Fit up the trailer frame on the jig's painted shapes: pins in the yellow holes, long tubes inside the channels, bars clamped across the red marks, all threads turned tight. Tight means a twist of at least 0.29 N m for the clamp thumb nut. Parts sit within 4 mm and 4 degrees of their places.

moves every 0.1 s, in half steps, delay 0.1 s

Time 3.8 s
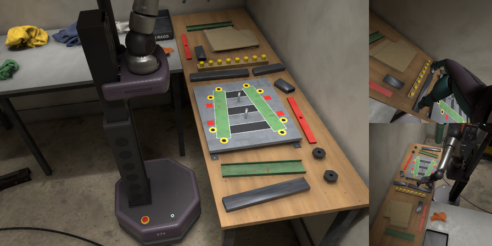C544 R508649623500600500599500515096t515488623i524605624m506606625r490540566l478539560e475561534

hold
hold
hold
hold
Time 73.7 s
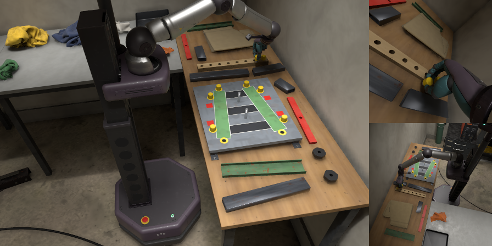C544 R589722600500600500490500599018t515531624i523564625m506564625r490541557l478541552e530619542

R500470367e509448424
R500472367r499501499e505454426
R500472367e501460430
R501472365e500466432
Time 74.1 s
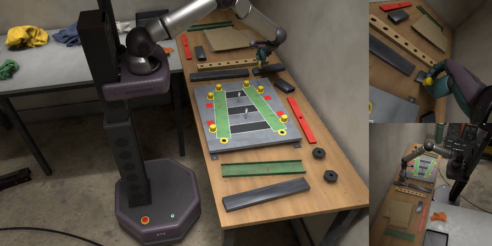C544 R589718581500600500490500599018t515531624i523564625m506564625r490542557l478542551e531609529

R501472365e498470433
R501476368e499476436
R500482375e499484439
R501486393
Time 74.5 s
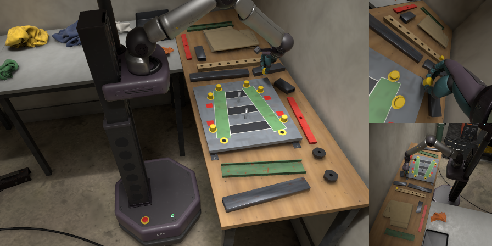C544 R590713555500600500490500599018t515531624i523564625m506564625r489542556l478542551e531603517

R499492411
R501496412
R501498399
R501498381e502508442
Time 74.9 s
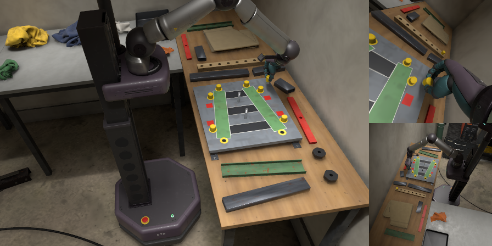C544 R590711538500600500490500599018t515531624i523564625m506564625r489542556l478542551e530602509

R501500371e501512436
R501500365e501518433
R501500365e501522436
R501498365
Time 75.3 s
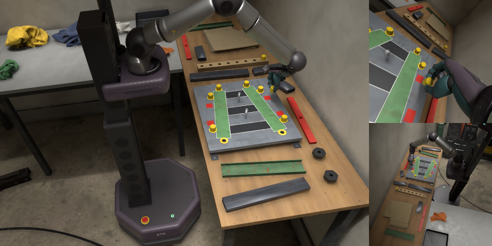C544 R591712516500600500490500599018t515531624i523564625m506564625r489542556l478542551e531603499

R500498367
R500500372
R500502382
R501508402
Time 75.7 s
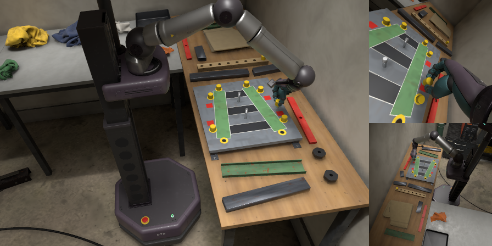C544 R591712493500600500490500599018t515531624i523564625m506564625r489542556l478542551e531608488

R500516419e500542456
R499530426e502552454
R499542426
R499540436
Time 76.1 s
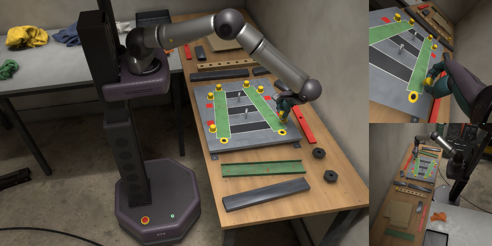C544 R592714477500600500490500599018t515531624i523564625m506564625r489542556l478542551e531615480

R499530455
R498516477
hold
R498500499
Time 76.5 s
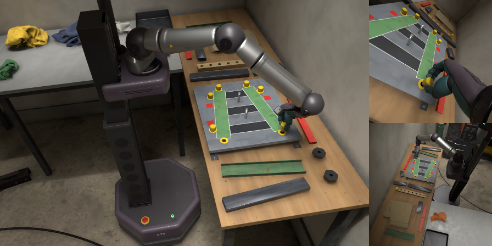C544 R592721468499600500490499599018t515531624i523564625m506564625r489542556l478542551e531624475

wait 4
R497498503
R498498506
hold
hold
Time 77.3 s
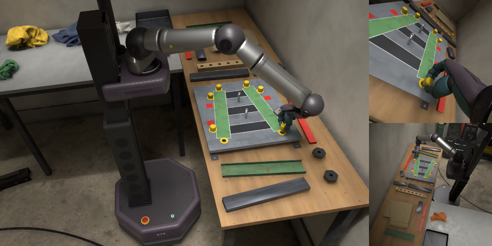C544 R592721468500600500490500599018t515531624i523564625m506564625r489542556l478542551e532624475

hold
hold
Rt500513496r500501500
R498498499
R498500499498500499500
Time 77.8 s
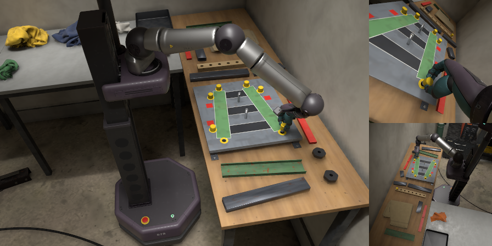C544 R592721468500600500490500599018t515531624i523564625m506564625r490542556l478542551e532624475

R498504499
R497508500
R497512500
R497512500
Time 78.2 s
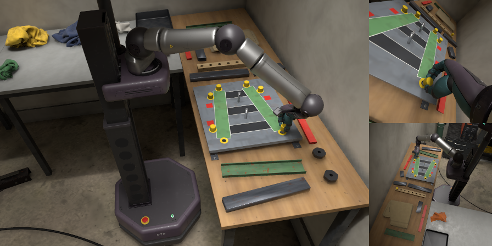C544 R592722468500600500490500599018t514531624i523564625m506564625r490543556l478542551e532624475

R499512502
R497512500
R497512500
R497512500
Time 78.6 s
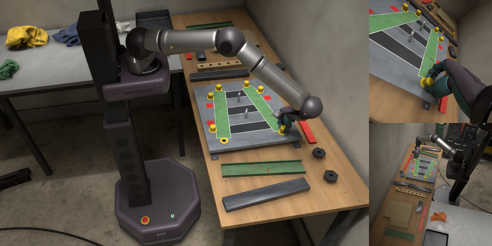C544 R592725468500600500490500599018t514531624i523564625m506564625r490543556l478542551e532626475

R499508502
hold
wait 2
Rt500508498i500496499m500496499
Rt500501500i500499500m500499500
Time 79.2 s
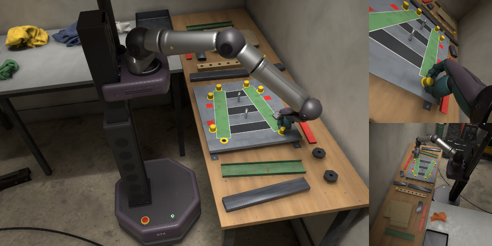C544 R592726468500600500490500599018t514531624i523564625m506564625r490543556l478542551e532628475

Rt500498500i500502500m500502500
Rt500496500i500504500m500504500
Rt500494500i500506500m500506500r500499502l500499501
Rt500494500i500506500m500506500l501498503
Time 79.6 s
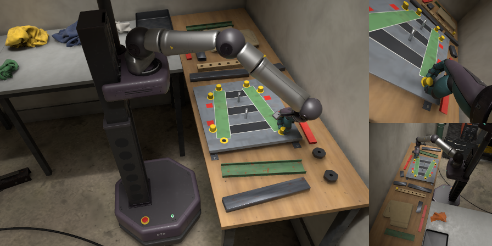C544 R592726468500600500490500599022t514529624i524566625m506566625r490543556l478542551e532628475

Ri500503500m500503500r500498506l501497504
Rr500499504l501499505
Rt501499500
Rr500500502l500500503
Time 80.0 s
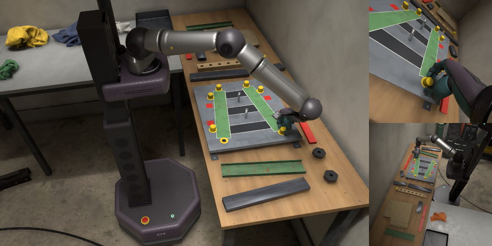C544 R592726468500600500490500599033t514523624i524571625m506571625r490541561l479539555e532628475

R497492500r500500502
R497480500r500500502l500500502
R498466512t500498500i500502500m500502500r500500502
R499450533501502498500r500500502
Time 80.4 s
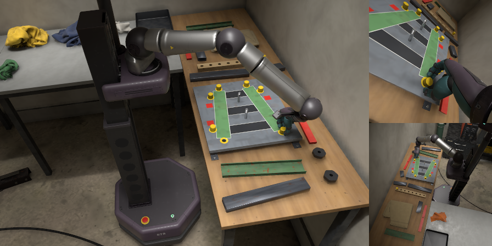C544 R592725468500600500490500599033t515523624i524571625m506571625r490541564l478539558e532627475

R501450564500504500500
R503464596500506500500e500438544
R505484622500508500500r500499501e502448554
R506496633500510500500e504458558
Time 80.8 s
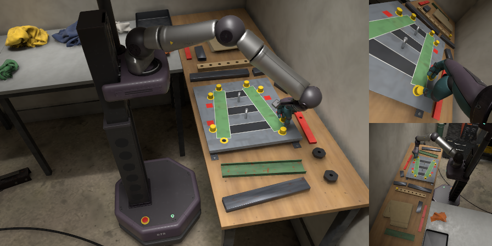C544 R593718477500600500492500600037t515521624i524573625m506573625r490541565l478539559e532617480

R506498636500510500500
R506500636500510500500
R505500634500508500500
R506502633501508498500e504484561
